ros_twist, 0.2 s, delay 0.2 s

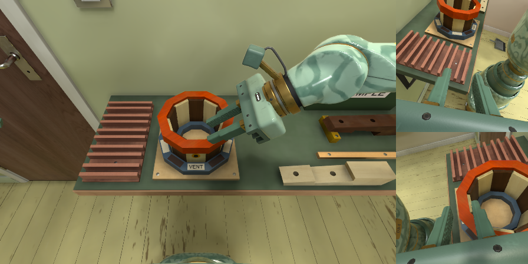R 370 -32 179, -1 76 -65, 100 2 0, 30. L 353 391 198, 11 -83 -54, -99 -13 0, 34. Base. Head 0 54. Camera 152 0 472, 59 0 -81, 0 -100 0

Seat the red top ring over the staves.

right_twist: {linear: {x: 0.003, y: -0.192, z: 0.066}, angular: {x: -0.02, y: 0.00, z: -0.01}}
right_gripper: {position: 0.070}
left_twist: {linear: {x: 0.000, y: 0.000, z: 0.000}, angular: {x: 0.00, y: 0.00, z: 0.00}}
left_gripper: {position: 0.034}
cmd_vel: {linear: {x: 0.000, y: 0.000}, angular: {z: 0.00}}
head: {pan: 0.00, tilt: 0.00}
